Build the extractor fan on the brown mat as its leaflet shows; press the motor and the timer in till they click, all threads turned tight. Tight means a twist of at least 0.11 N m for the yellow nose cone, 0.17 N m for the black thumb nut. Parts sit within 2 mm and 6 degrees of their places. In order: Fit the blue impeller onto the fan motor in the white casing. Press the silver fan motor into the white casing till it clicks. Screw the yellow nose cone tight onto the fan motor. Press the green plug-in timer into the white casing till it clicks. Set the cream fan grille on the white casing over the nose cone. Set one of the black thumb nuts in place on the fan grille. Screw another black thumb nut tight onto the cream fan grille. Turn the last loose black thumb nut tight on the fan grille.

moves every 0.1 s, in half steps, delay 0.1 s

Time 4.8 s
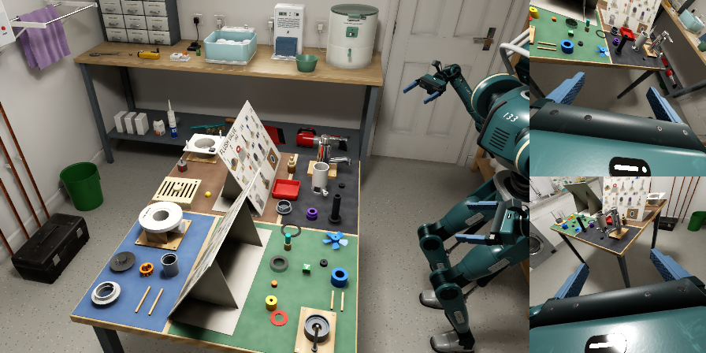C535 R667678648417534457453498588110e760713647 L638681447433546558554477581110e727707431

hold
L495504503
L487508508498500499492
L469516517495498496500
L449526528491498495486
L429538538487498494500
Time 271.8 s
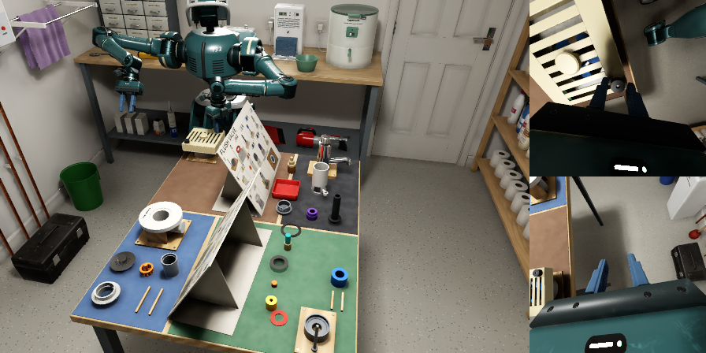C535 R351690637489575435402500518036e308636728 L452715638499600504554497584031e527668649

L500500500499384496500
L500500500501384496500
L500500500501382496500
L500500500501384496500e500500500
L500500500499384496500
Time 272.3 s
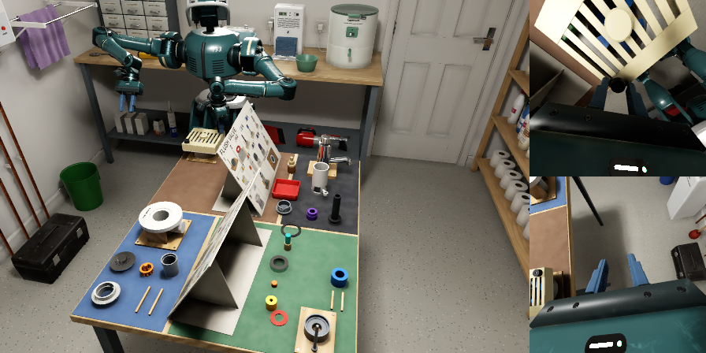C535 R351690637489575435402500518036e308636728 L452715638500600504447497585031e526669649

L500500500499384496500
L500500500501384498500
L500500500501384498500
L500500500501384496500e498500499
L499500502501384496500
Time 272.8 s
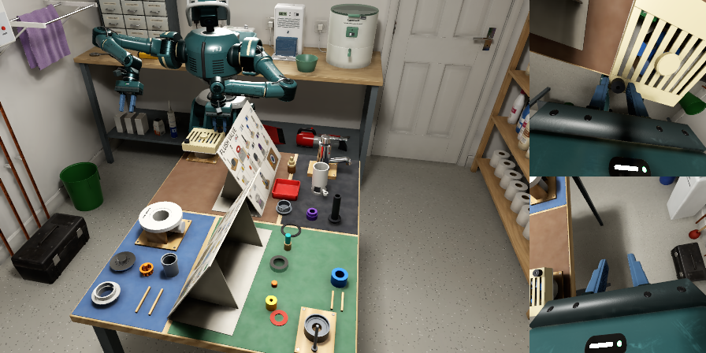C535 R351690637489575435402500518036e308636727 L452715638499600503400499491031e527670649

L500500500501384496500
L500500500501384496500
L500500500501394496500
L500500500501414498500
L500500500501442498485
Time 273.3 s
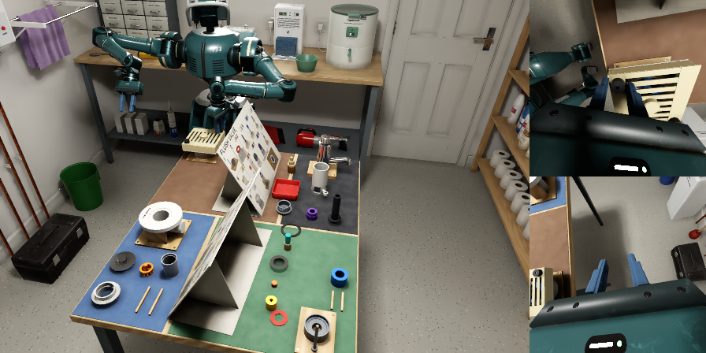C535 R351690637489575435402501518036e308636728 L452715638499600504459503409031e526672649

L500500500
L500500500500496500500
hold
L500500500500526500500
L500500500499572502492
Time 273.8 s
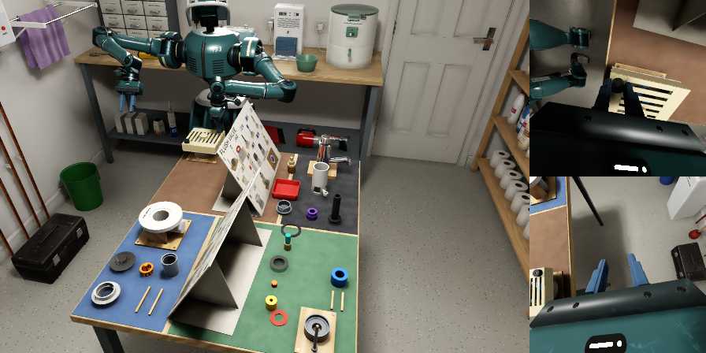C535 R351690637489575435402500518036e308636728 L452715638499600504473503404022e526672649

L500500500499602504500e503488499
L500500500499610504500
L500500500499612504500
L500500500499614504500
L500500500499614504500
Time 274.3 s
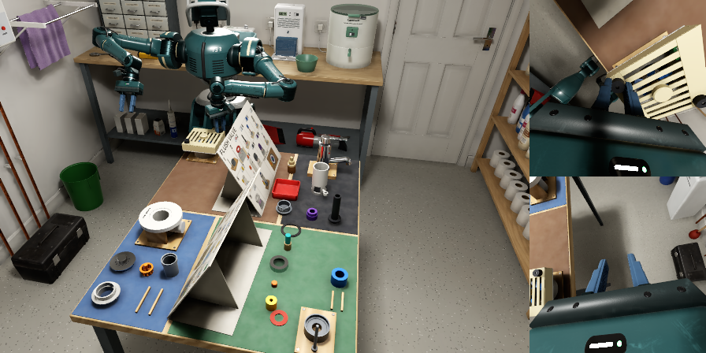C535 R351690637489575435402501518036e308636728 L452715638499600504405500468022e526670649

L500500500499612504500
L500500500499612504504
L500500500499614504500
L500500500500614506500
L502500501500612506500
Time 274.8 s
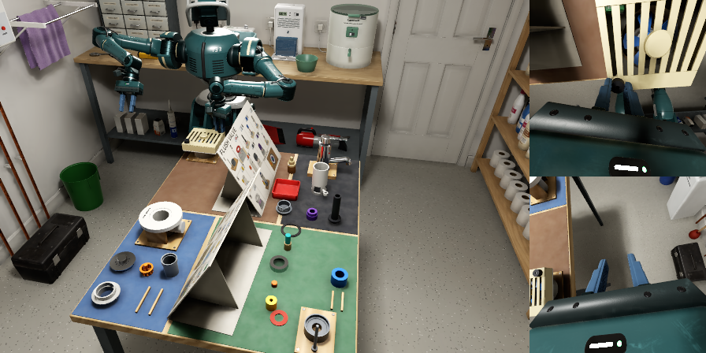C535 R351690637489575435402501518036e308636728 L452715638501600503428498569021e526669648

L502500501501612504500e504492501
L502500501501612504500
L502500501501612504500
L503500499501612504500
L503500499499614504500
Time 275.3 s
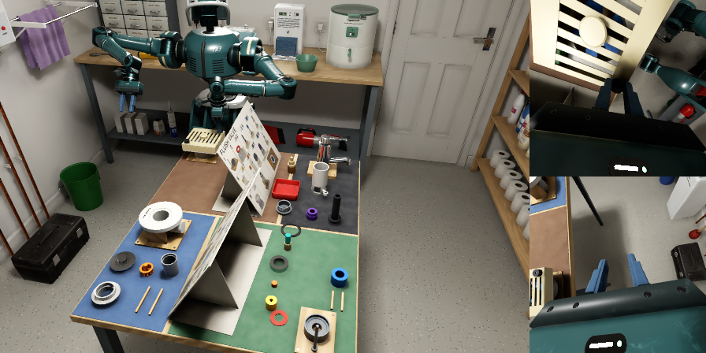C535 R351690637489576435402501518036e308636727 L451715638499600503527497596021e527668649

L501500498499612504500
L501500498499612504500
L501500498499612504500e504488499
L501500498499612504500
L501500498498614506500
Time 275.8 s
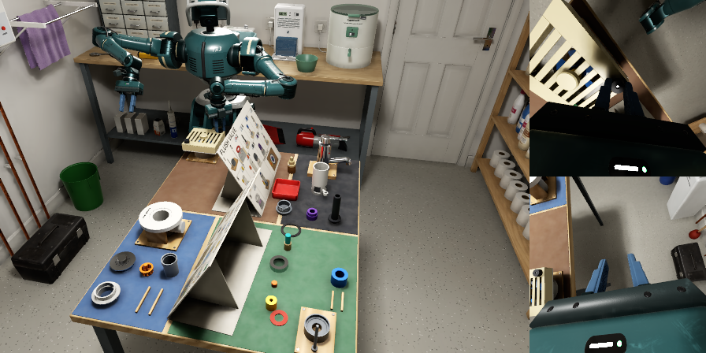C535 R351690637489575435402501518036e308637728 L452715638499600504597500522021e527666648

L501500498498614506500
L501500498498614506500
L499500497498612506500
L499500497498612506500
L498500499501586504500
